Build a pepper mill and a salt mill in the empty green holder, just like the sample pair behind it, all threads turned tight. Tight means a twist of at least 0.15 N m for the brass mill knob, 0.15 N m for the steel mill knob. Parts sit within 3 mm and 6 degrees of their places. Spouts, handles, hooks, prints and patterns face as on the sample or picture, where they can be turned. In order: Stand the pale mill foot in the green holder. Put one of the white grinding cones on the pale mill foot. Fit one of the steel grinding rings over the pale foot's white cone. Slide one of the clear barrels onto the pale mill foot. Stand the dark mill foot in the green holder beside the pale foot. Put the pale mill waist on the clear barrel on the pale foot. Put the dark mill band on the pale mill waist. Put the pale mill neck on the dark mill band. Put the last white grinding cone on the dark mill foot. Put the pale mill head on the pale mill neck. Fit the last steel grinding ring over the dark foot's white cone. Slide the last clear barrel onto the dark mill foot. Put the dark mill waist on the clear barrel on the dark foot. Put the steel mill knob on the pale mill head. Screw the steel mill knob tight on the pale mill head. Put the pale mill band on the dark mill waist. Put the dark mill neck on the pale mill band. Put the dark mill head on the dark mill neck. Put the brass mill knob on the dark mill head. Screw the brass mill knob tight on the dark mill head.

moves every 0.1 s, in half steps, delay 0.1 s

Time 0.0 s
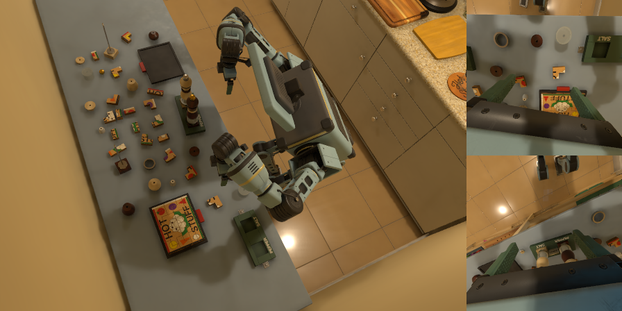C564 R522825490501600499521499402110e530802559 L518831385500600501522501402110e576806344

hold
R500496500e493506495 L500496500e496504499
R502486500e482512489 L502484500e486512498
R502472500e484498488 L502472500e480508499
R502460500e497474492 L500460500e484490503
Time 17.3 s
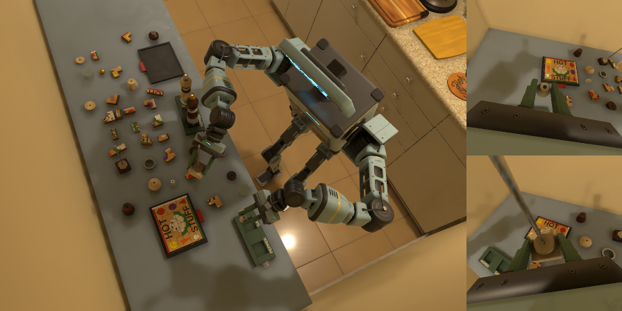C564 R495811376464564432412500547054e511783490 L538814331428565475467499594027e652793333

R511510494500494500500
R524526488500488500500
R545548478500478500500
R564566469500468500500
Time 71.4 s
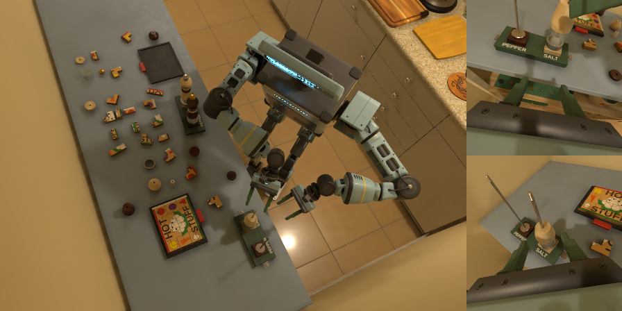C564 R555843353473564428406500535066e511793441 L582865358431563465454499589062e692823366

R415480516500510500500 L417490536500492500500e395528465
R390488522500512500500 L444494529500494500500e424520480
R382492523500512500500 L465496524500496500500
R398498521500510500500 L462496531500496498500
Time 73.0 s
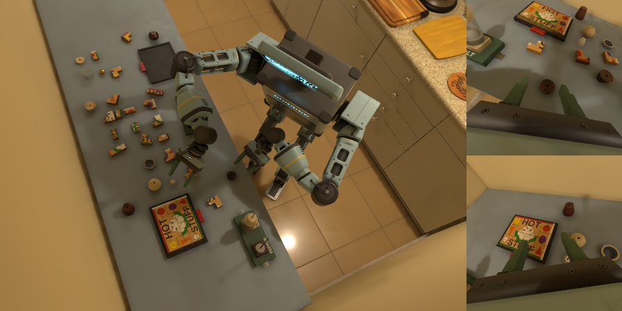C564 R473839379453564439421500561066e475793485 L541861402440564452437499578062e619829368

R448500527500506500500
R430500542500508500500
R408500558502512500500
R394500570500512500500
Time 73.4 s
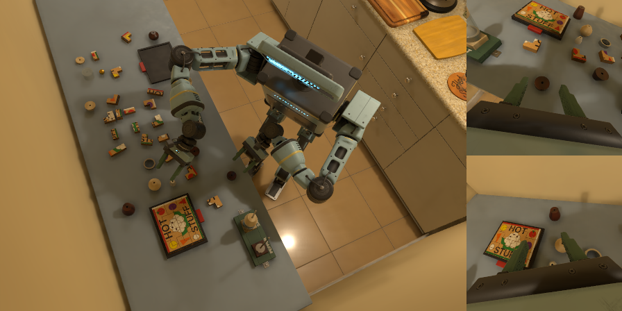C564 R458839387450564442425500566066e472795495 L541861404440564452437500578062e618829368

R391500577500512500500e487508571
R392500581500514500500e489506569
R399498577500514500500e494508564
R416504569500510500500e496512551
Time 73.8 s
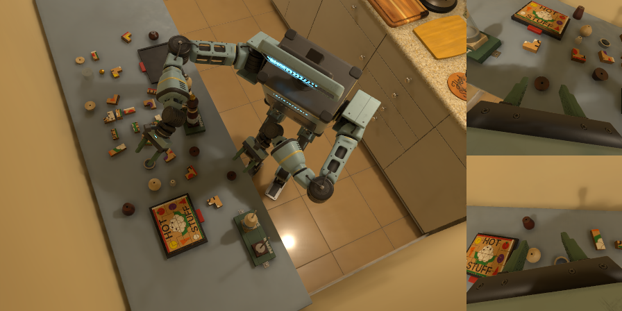C564 R435839404444565448432500573066e470798510 L541861404440564452437500578062e618829368

R432498556500508500500e499506541
R450500543500508500500e499506529
R459500537500506500500e498506525
R446506553500508500500e500508535
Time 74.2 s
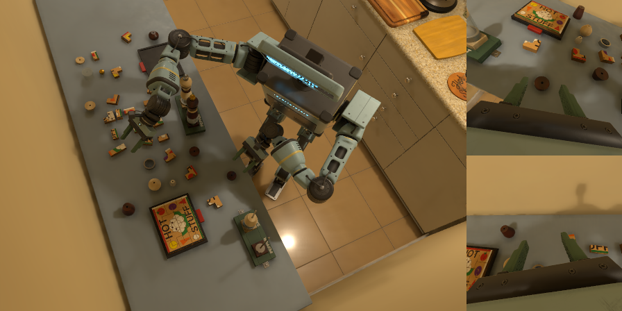C564 R421840415441565451436500577066e470799517 L541861404440564452437500578062e618829368

R427510575500510500500e501512544
R416518593500512500500e504514550
R417524599500512500500e506516552
R422528602500512502500e508516549
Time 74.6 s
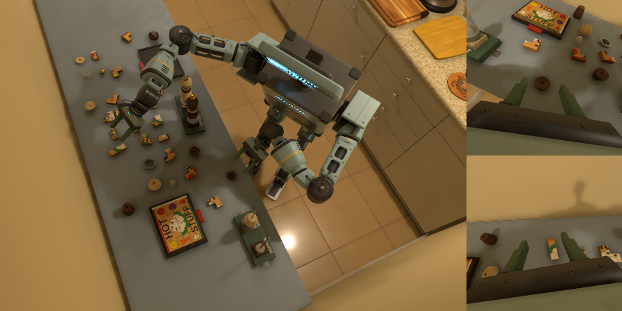C564 R405842433438565456442500582066e471802528 L541861404440564452437500578062e618829368

R426534603500512500500
R428536605500510500500
R430540607500510500500
R434538604500512500500
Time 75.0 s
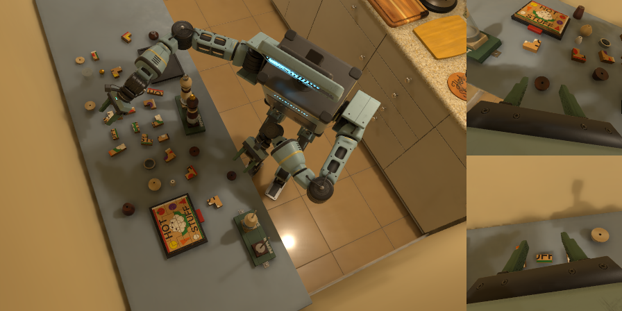C564 R389850456434565461449500586066e473806537 L541861404440564452437500578062e618829368

R436538604500512500500
R439536597500510500500
R447532586500508502500
R463522559500506502500
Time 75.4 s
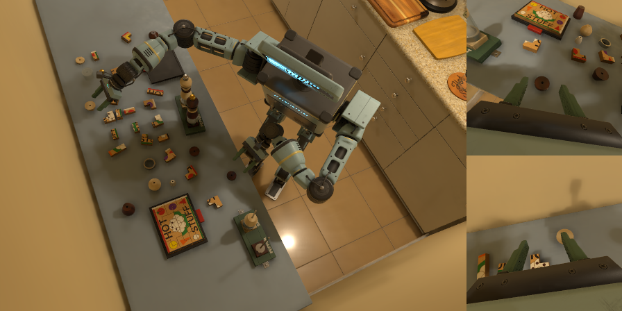C564 R375858477431565466456500590066e474809541 L541861404440564452437500578062e618829368

R479512534500504500500
R492504511
R496502503
R500500500
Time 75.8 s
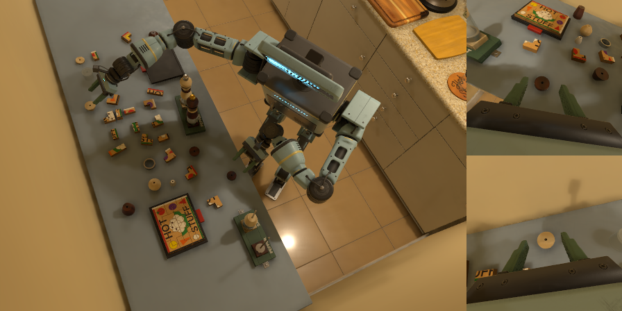C564 R371860484430564468458500591066e474810540 L541861404440564452437500578062e618829368

hold
hold
hold
hold
R491518495 L489518492e498492498
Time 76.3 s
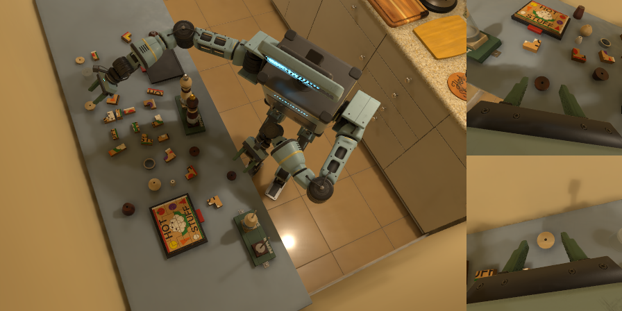C564 R371860484430564468458500591066e474810540 L541861404440564452437500578062e618829368

R480538489e488502462 L477538484e496486499
R473556484 L470556477e496500503
R471558484 L467562475500498498500
R480554491 L477556482
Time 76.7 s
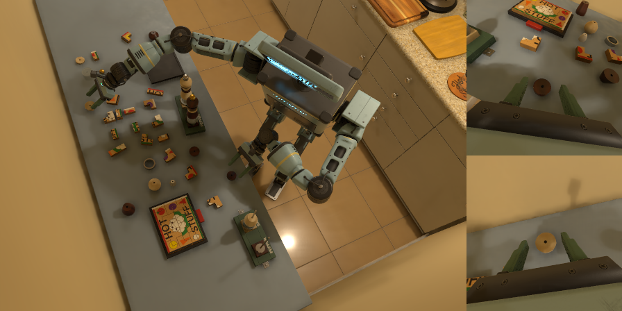C564 R366871481431565468458500591066e471813530 L535872399441564451436500577062e617829369

R487536494 L489538492
R496518499 L497520496
hold
R500500502
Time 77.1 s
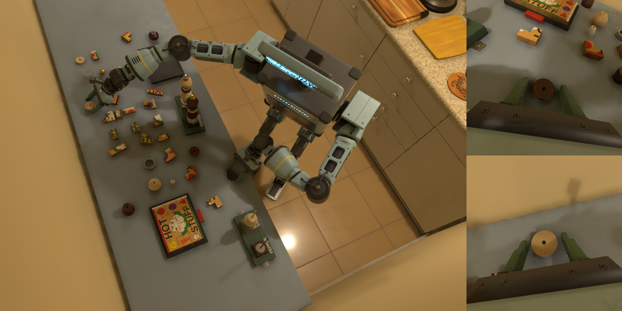C564 R365876481430564468458500591066e470816526 L533877398441564451436501577062e617832369

R500500500500502500476 L500500500500500500475
hold
hold
hold
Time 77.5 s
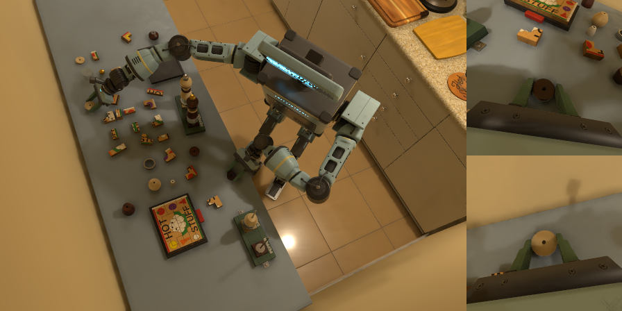C564 R365876481430564469459500591047e470816526 L533877398441564451436501577043e617832369

hold
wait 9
R500476498 L500474498
R498450490500498500500 L501448492
R499432470500496500500 L503430471e517452479
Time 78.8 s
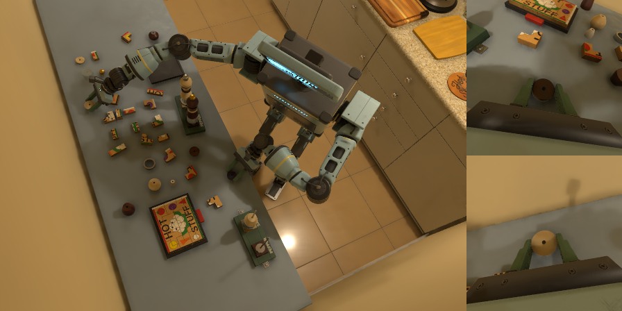C564 R365871480430564468459500591047e470813527 L533872397441564451436500577042e617829368

R501426445500494500500 L506422450e534444470
R502416425500494500500 L507412432e545440468
R500412417500492500500 L508408426e552438469
R503410410500492502500 L508404424
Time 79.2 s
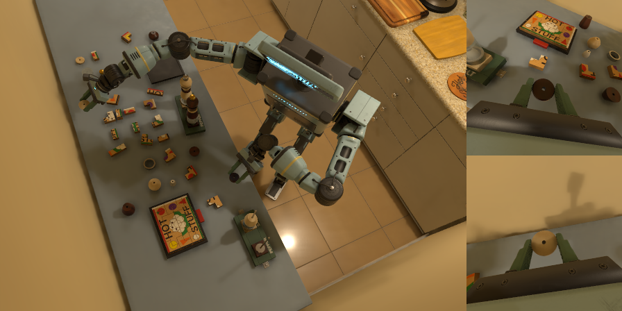C564 R365853465432565465454500589047e469807520 L535853384441564451436500577042e626816362

R507418410500492502500 L506404426500500502500
R521436407500490500500 L506402424
R536462409500490500500 L508404426
R551482402500490500500 L506406426500502500500e539448493
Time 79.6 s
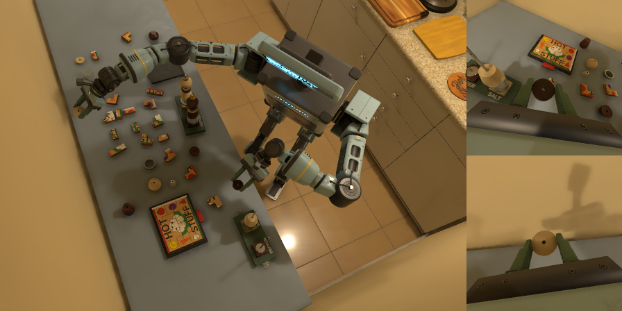C564 R369840445435564460448500585047e469802509 L536832367441564451436500577042e636806359

R565496402500488500500 L505412432
R584502409500488500500e503476504 L505428444
R597502425500488500500e501474520 L504452463
R608502442500488500500e503480528 L503470479
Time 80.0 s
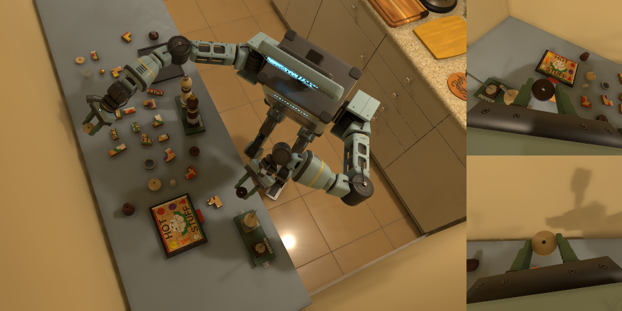C564 R387839425438564455441499580047e470797509 L537816355440564452437499578042e641797359

R614504457500490498500e502486534 L502486488
R620502466500490498500e502490534
R621500472500490500500e504490534
R623506486500490498500
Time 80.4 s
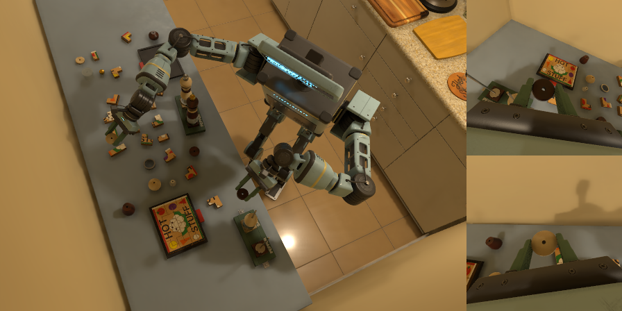C564 R413839417442564450434499576047e470795516 L538814354440564452437499578042e642797359

R624508500500492498500
R623508510500492498500
R622508514500490500500
R612508514502492500500e503498520
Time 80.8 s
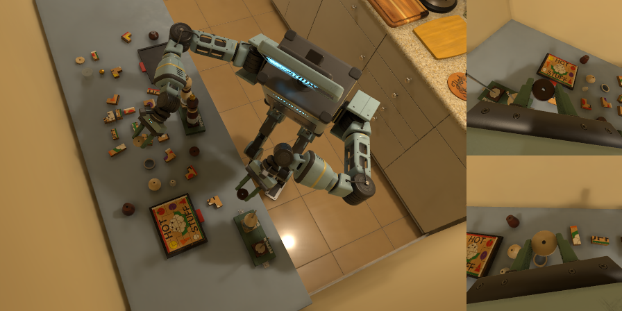C564 R440841418445564446430500571047e471796524 L538814354440564452437500578042e642797359

R597508512502494498500
R566504507502496498500
R537504506
R515502504500498500500
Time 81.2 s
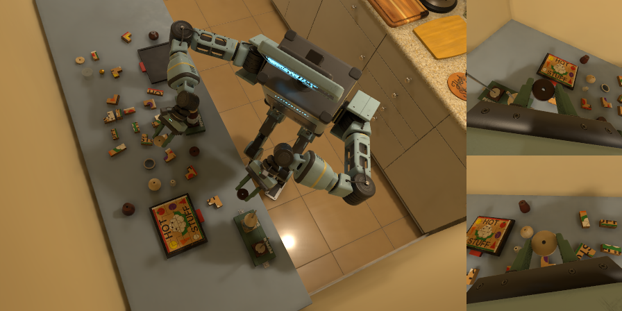C564 R456841420447564445427500569047e471796525 L538814354440564452437500578042e642797359

hold
R500500500
hold
L502500498
L517504483
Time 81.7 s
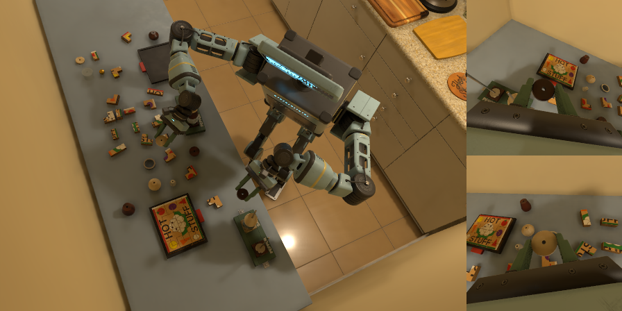C564 R456841420448564444427500568047e471796525 L538814354440564452437500578042e642797359

L537508468
L551510455
L555512450
L544516458
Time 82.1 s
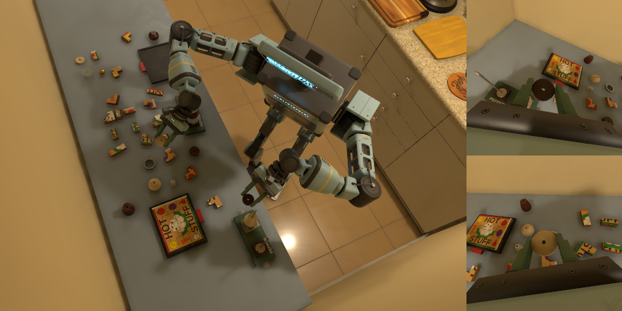C564 R456842420448564444427500568047e471796525 L546816346440564452437500578042e653800357

L526518475
L512516488
L503514495
L500516500
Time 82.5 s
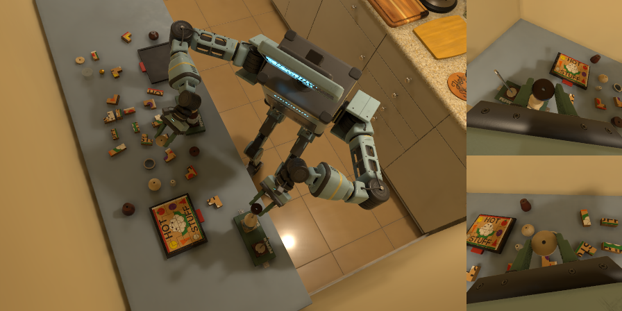C564 R456842420448564444427500568047e471796525 L552819341440564452437500578042e658803357

L500516500e500502500
L500516500e500502500
L500514500e500504500
L500510502e498504500
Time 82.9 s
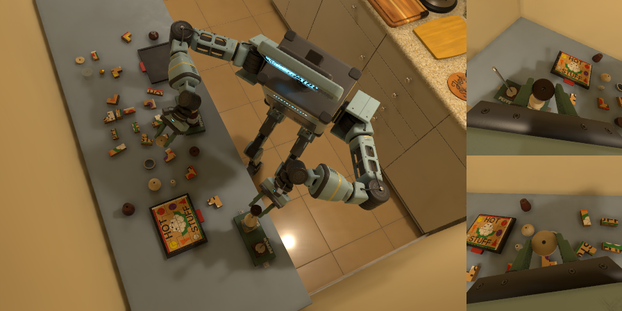C564 R456842420448564444427500568047e471796525 L551823341440564452437500578042e658804357

hold
L500500500
hold
L500506500
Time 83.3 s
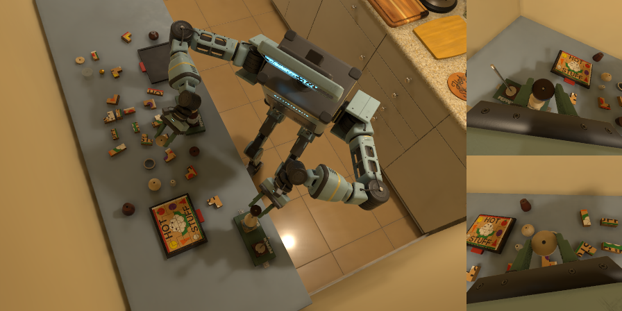C564 R456842420448564444427500568047e471796525 L552824341440564452437500578042e658804357

L500532500
L500560500
L500576500
L500574500e506532501
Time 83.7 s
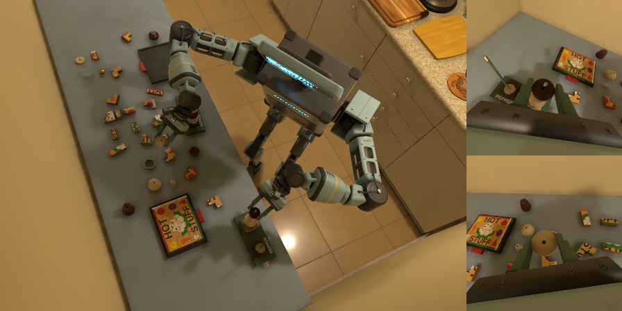C564 R456842420448564444427500568047e471796525 L551835341440564452437500578042e659810356

R500500500 L500558500
L500534500500500500514
L500518500
hold
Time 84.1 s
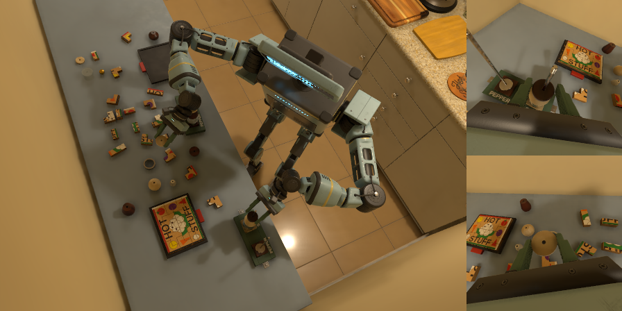C564 R456842420448564444427500568047e471796525 L551844341441564452437500578056e660814357

L500500500
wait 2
R511496494 L516488514
R524492484500498500500 L534474525
R547486468500494500500 L546462521500502500500
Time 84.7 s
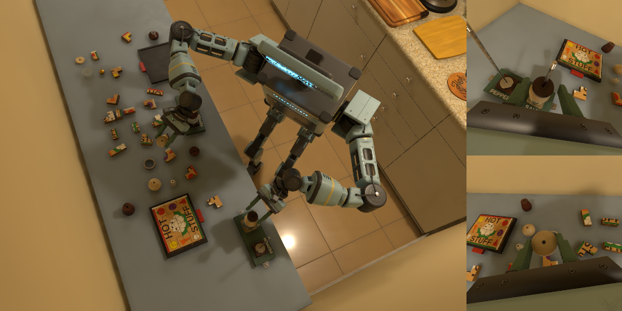C564 R458841418448564444427500568047e471795523 L555841344440564452437500578056e663813357

R569478454500490500500e501472445 L548454508500504500489
R590472441500488500500e504462428 L543444479500508500500
R600468433500488500500e510458413 L537438451502514500500
R604466428500488500500e517460404 L537430431500516500500
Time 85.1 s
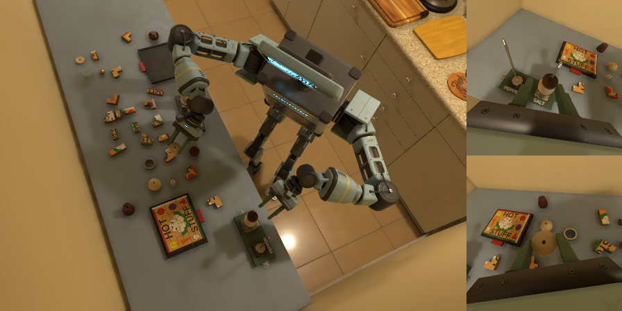C564 R477835406453564440421500562047e472788508 L564829340438564456442500581045e674808358

R604466430500488500500e525458405 L542430422500518500500
R606468430500486500500e531462406 L544438420500520500500
R606466430500486500500e537466407 L544450420500518500500
R604466430500486500500e544468410 L534474434500514500500
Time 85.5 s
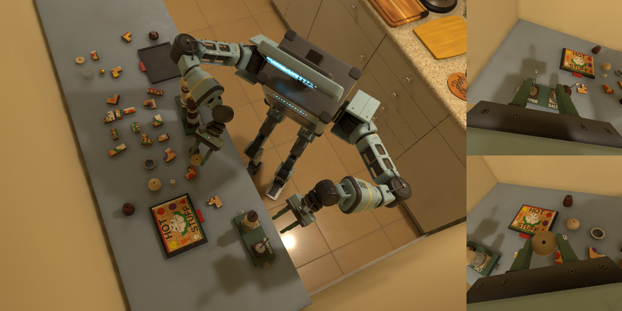C564 R500828390459564436416500554047e479779487 L574816323432565465454500589045e682804361

R604468430500486500500e550470413 L523494454498510500500
R604468432500486498500e557474416 L513504478
R606466432498486498500e562476421 L505502493
R604466432498488500500e567480424
